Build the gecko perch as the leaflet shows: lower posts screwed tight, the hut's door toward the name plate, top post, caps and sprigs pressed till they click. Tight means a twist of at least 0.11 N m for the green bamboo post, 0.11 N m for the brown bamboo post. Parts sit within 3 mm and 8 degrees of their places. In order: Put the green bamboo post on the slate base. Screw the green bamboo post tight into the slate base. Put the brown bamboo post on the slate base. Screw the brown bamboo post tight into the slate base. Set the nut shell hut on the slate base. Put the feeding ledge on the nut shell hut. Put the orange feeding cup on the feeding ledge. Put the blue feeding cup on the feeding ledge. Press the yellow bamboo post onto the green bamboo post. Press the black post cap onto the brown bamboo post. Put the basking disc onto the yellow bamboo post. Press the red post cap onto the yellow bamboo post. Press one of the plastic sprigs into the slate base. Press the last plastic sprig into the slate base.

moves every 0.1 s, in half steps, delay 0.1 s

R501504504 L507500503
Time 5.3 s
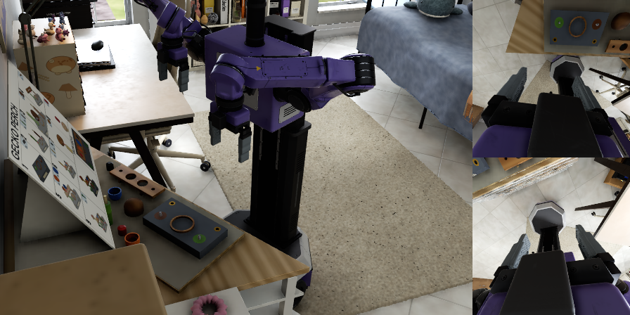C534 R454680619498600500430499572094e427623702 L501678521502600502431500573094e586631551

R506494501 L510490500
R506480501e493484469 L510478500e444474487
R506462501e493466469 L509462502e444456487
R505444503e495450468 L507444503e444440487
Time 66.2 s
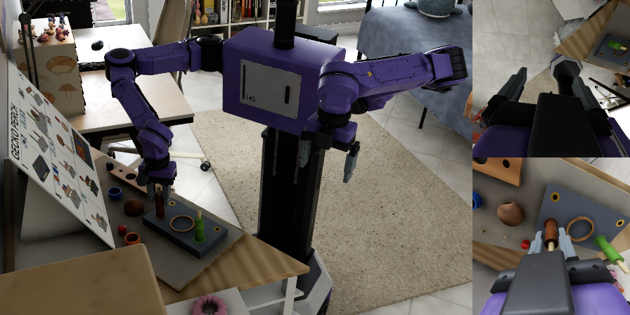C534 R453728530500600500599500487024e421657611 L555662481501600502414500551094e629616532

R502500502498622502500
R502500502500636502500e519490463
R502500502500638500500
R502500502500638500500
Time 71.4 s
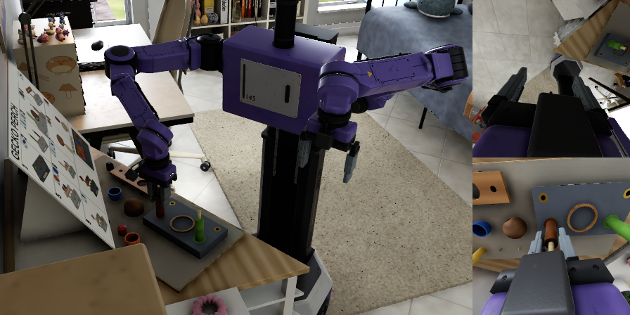C534 R453728530500600500591500459031e421655611 L555662481501600502414500551094e629615532

R503500503500458502481
R503500503500530500500e516512468
R502500502500586500500
R502500502500622500500e517496466
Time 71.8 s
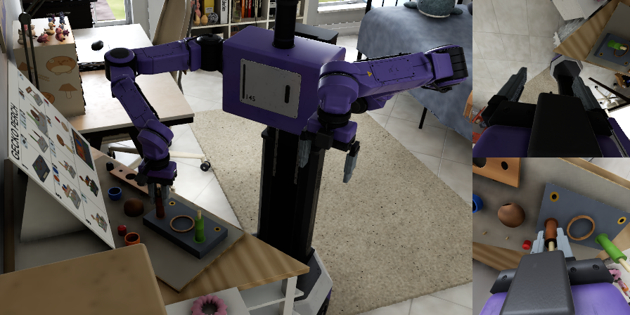C534 R453728530500600500597500477024e421657611 L555662481501600502414500551094e629616532

R503500503500636500500
R503500503500638500500
R503500503500638500500e519484465
R503500503500638500500
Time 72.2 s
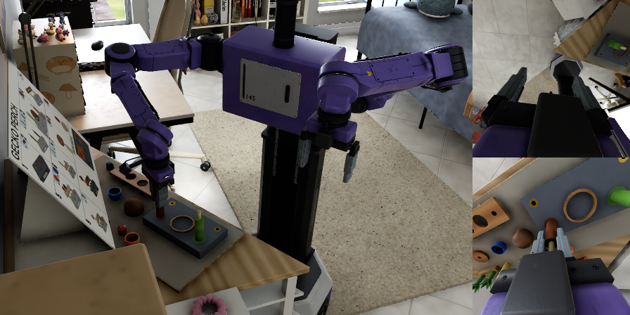C534 R453728530500600500553500415024e422652610 L555662481501600502414500551094e629615532

R503500503500638500500e521490463
R502500502500638502500
R502500502500638502500e522490461
R502500502500638502500
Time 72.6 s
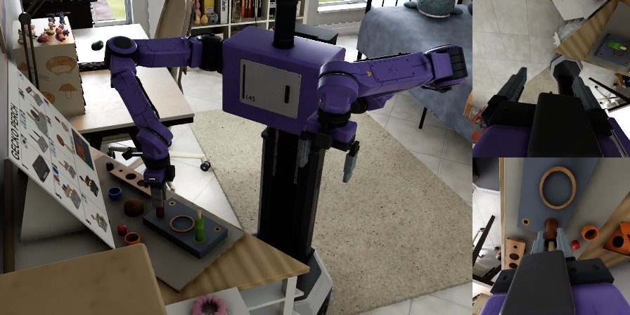C534 R453728530500600500475500403024e423647609 L554662481501600502414500551094e629616532

R502500502500640500500e523490462
R502500502500640500500
R502500502500638502500e527486462
R502500502500638502500
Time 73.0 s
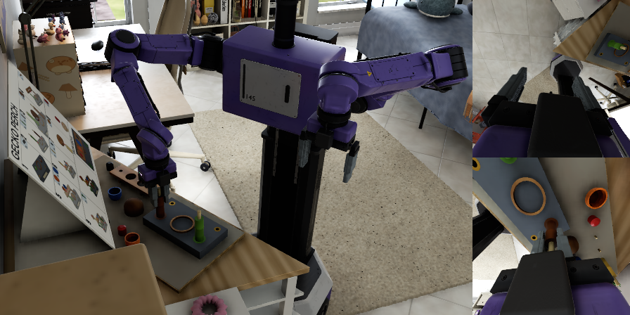C534 R453728530500600500412500452024e425642608 L555662481501600502414500551094e629616532

R502500502500638502500e528488459
R502500502500638502500
R502500502500638502500e530490459
R502500502500638502500
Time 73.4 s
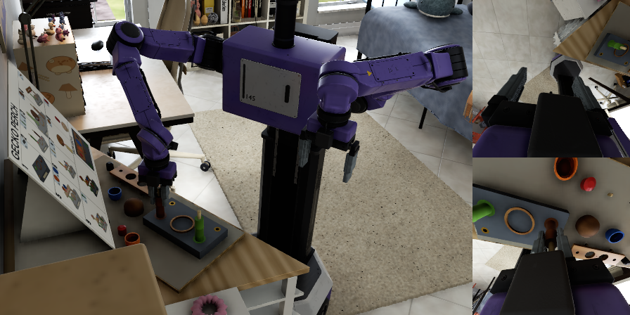C534 R453728530500600500405500530024e428635606 L555662481501600502414500551094e629615532

R502498502500638502500e536486458
R502498502500638502500
R502498502500638502500e539490455
R502498502500638502500
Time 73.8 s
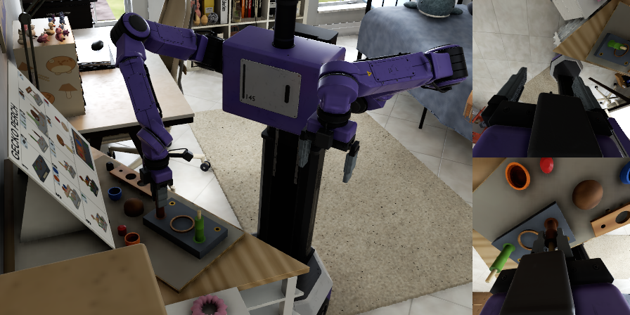C534 R453728530501600500456500590024e433628604 L554662481501600502414500551094e629616532

R502498502500632502500e539496455
R502498502500594502500
R502498502500550502500
hold
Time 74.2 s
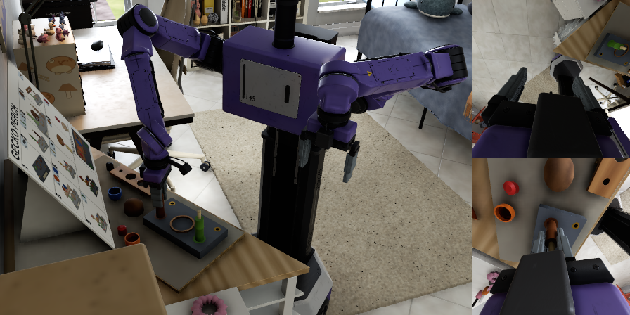C534 R453728530501600500523500597024e439621602 L555662481501600502414500551094e629616532

hold
hold
R503498503500454502510
R503498503500408502507e470562484
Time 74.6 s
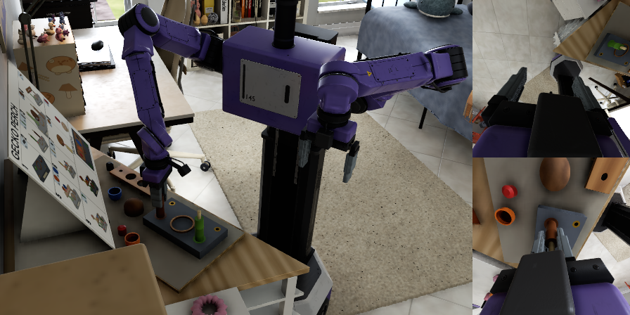C534 R453728530500600500527500596024e440620601 L555662481501600502414500551094e629616532

R501500504500372502500
R499502504500364500500e459582488
R497502505500362500500
R499502504500362500500e470578486
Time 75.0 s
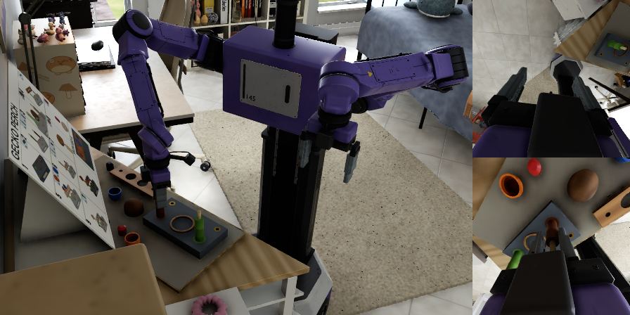C534 R453728530500600500458500591031e435625603 L555662481501600502414500551094e629616532

R501500504500362502500
R503502503500362502500e482572481
R501502504500362502500
R501502504500362500500e488566482
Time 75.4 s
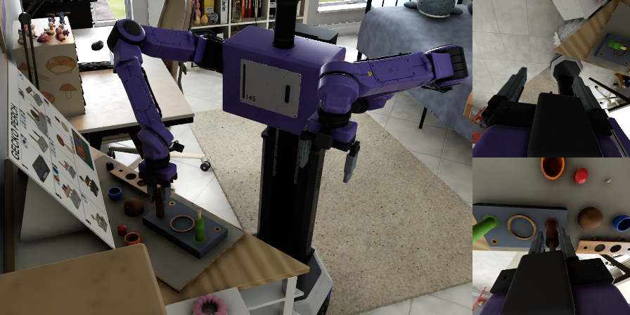C534 R453728530500600500405500531031e429633606 L555662481501600502414500551094e629616532

R499500504500362500500
R501500504500362500500e495560478
R501500504500362502500
R503500503500364502500e499558478
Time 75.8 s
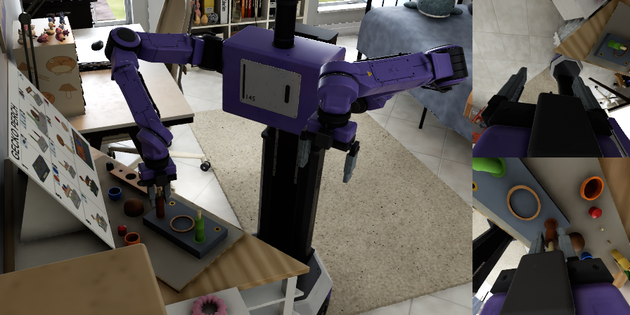C534 R453728530500600500412500453031e425640608 L555662481501600502414500551094e629616532

R503502503500362502500
R503502505500362500500
R501502504500362500500e505554474
R501500504500362500500
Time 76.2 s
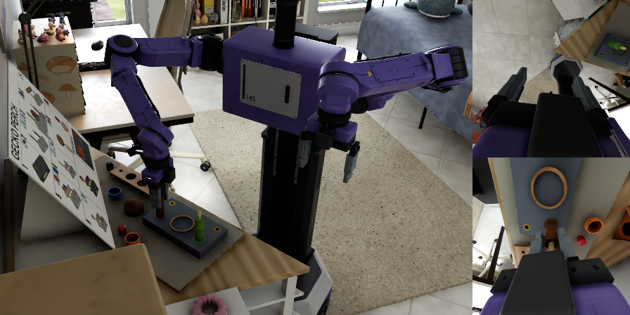C534 R453728530500600500474500404031e423646609 L555662481501600502414500551094e629616532

R501500504500362500500
R501500504500362500500e509548474
R501500504500362500500
R503502503500362500500
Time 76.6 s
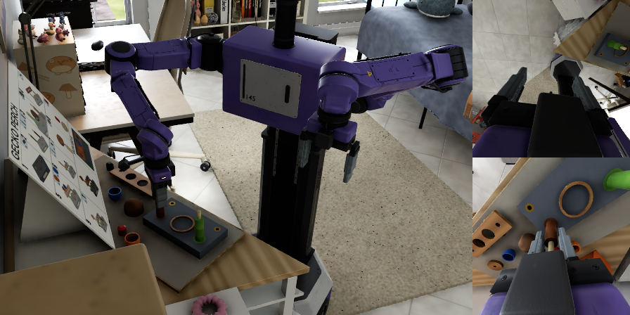C534 R453728530500600500552500414031e422651610 L555662481501600502414500551094e629616532

R501502504500362500500e511540473
R503502503500370500500
R500500502498408500500
R501500504498458502482
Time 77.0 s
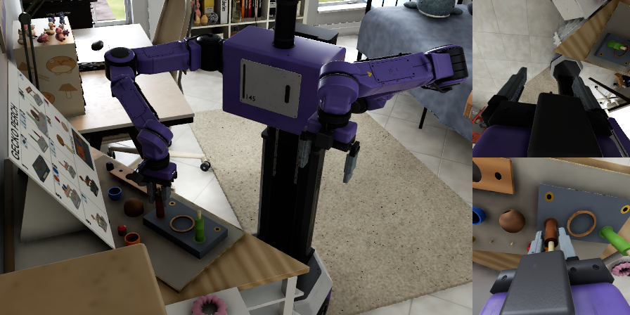C534 R453728530500600501597500476031e421656611 L555662481501600502414500551094e629616532

R500500502498530502500e516512468
R503500503500586500500
R503500503500622500500e517494466
R503500503500636500500
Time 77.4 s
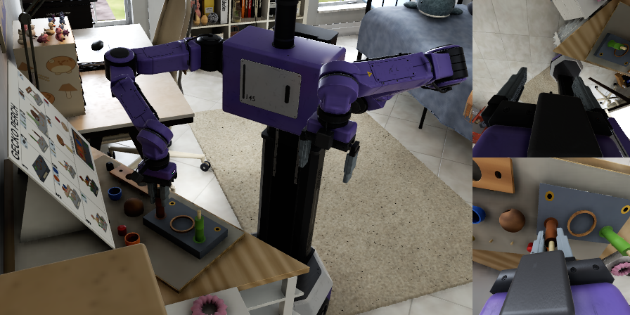C534 R453728530500600500592500460023e421657611 L555662481501600502414500551094e629616532

R503500503500638500500e519488463
R503500503500638500500
R503500503500638500500e520490461
R503500503500638500500
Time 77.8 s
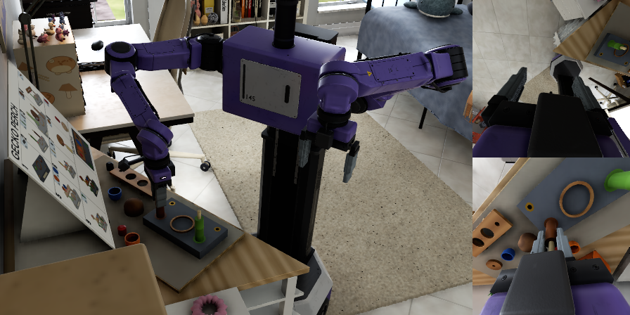C534 R452728530500600500535500406023e422652611 L555662481501600502414500551094e629616532

R503500503500638500500e522488461
R503500503500638500500
R503500503500640500500e524486460
R502500502500640500500
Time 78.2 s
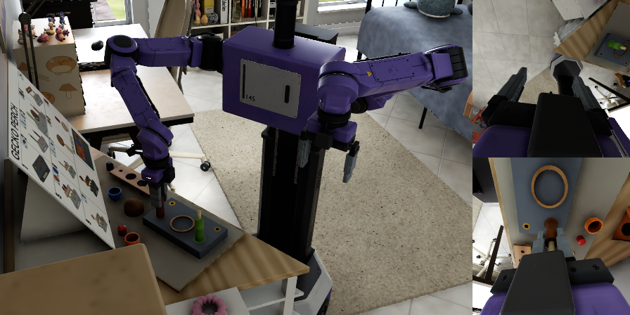C534 R452728530500600500456500410023e423646609 L555662481501600502414500551094e629616532

R502500502500638500500e524490460
R502500502500638500500
R502500502500638500500e526490460
R502500502500638500500
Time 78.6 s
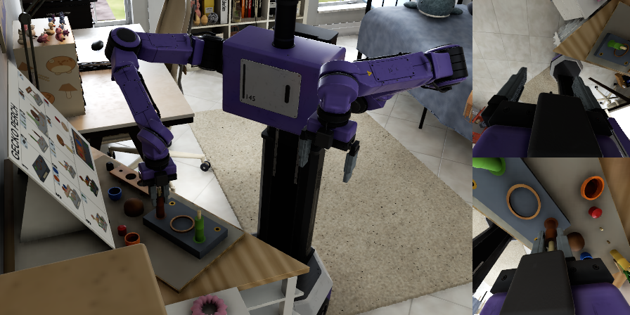C534 R453728530500600500405500470023e425640608 L555662481501600502414500551094e629616532

R502500502500638500500e530488457
R502500502500638500500
R502500502500638500500e532490456
R502500502500638500500
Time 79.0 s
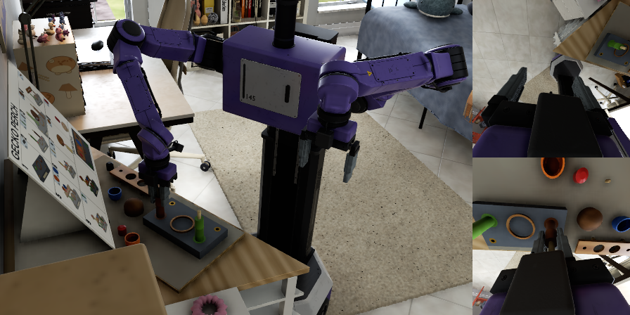C534 R453728530500600500413500549023e429633606 L555662481501600502414500551094e629615532

R502498502500638500500e536492456
R502498502500640502500
R502498502500640502500e539494455
R500498502500632502500
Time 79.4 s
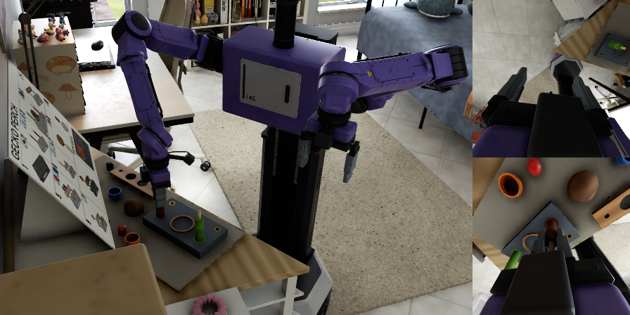C534 R453728530501600500475500597023e434626604 L555662481501600502414500551094e629616532

R500498502498594502500
R500498502498552502500
hold
hold
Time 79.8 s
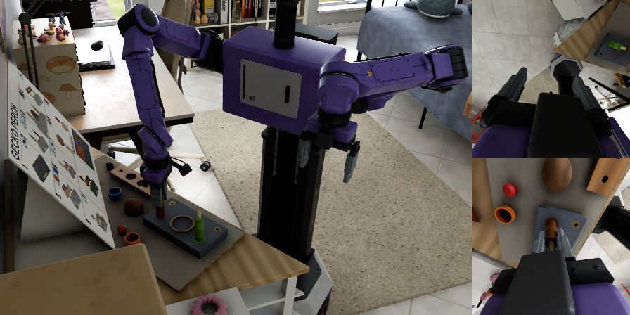C534 R453728530500600500525500597024e440621601 L555662481501600502414500551094e629616532

hold
R502500502500502500512
hold
hold
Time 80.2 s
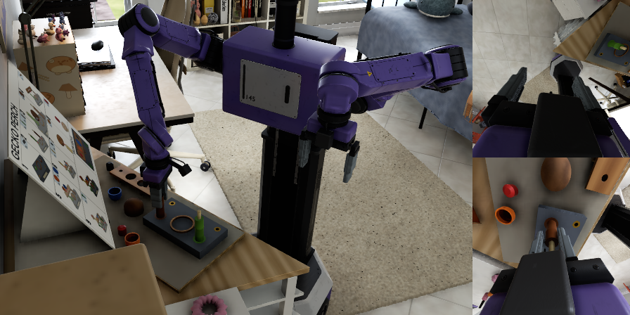C534 R453728530500600500526500597035e440620601 L555662481501600502414500551094e629616532

hold
R501496506
R501478506
R501456506e496518489
R501436504e495510495
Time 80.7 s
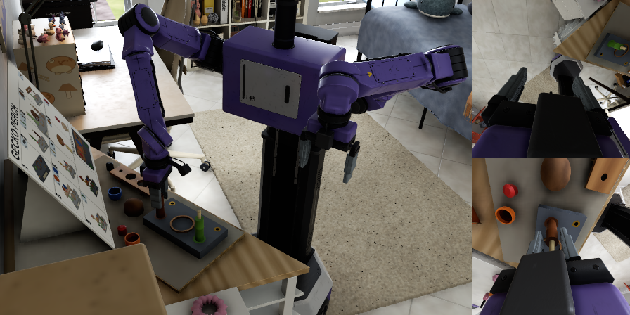C534 R453727530500600500526500597035e440620602 L555662480501600502414500551094e629616532

R495432507500492500500
R472466520500466500500
R445512538500436502500
R421550552500412502500e433584514
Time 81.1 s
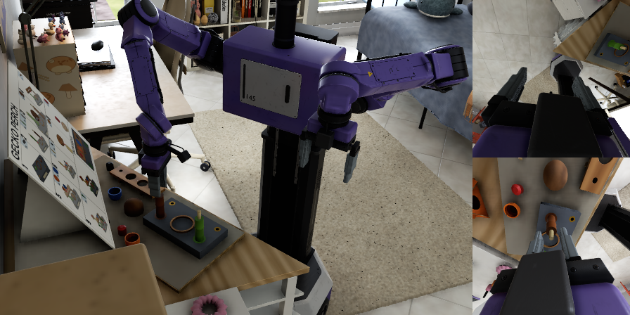C534 R452717530500600500521500598035e438617607 L555662481501600502414500551094e629616532

R414564555500404502500e432596517
R419564552500412500500e441594512
R432558545500424502540e460582502
R450548535500442502500e475568489
